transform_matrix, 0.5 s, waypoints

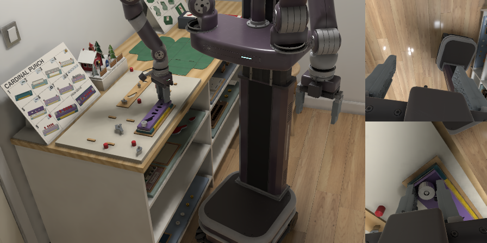R 186 -323 69, 0 0 -100, 23 97 0, 34. L 364 424 340, 0 0 -100, 0 -100 0, 94. Base. Camera 1393 782 1048, -63 -53 -56, -60 80 -7
right matrix: -0.974 0.228 0.003 0.186 0.228 0.974 -0.003 -0.323 -0.004 -0.002 -1.000 0.069; gripper: 0.034
left matrix: 1.000 0.000 -0.002 0.364 0.000 -1.000 -0.001 0.424 -0.002 0.001 -1.000 0.340; gripper: 0.094
base: 0.000 0.000 0.000

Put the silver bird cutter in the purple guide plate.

right matrix: -0.991 0.137 0.001 0.200 0.137 0.991 -0.002 -0.325 -0.002 -0.001 -1.000 0.092
left matrix: 1.000 0.000 -0.001 0.364 0.000 -1.000 -0.001 0.424 -0.001 0.001 -1.000 0.340
